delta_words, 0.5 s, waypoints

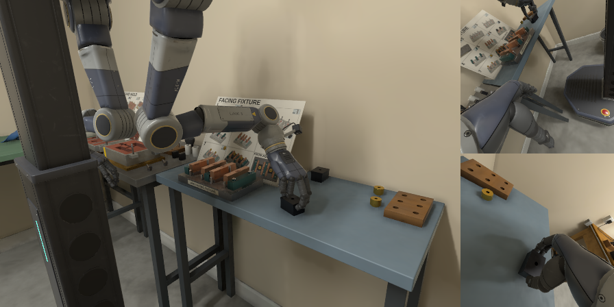R 156 351 684, 0 100 0, 48 0 -88, 48, tips 15 14 124, 24 78 125, 6 78 125, -10 40 60, -21 40 55. L -479 366 887, 0 100 0, -100 0 -1, 96, tips 15 12 123, 21 -106 124, 4 -106 125, -13 -107 122, -28 -104 102. Base. Camera 1203, -1 30 96, 100 4 0

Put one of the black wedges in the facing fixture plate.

R up 28 away 1 close 15t502528494i499485497m499485496r500501496l500501497 L right 0 B500500500
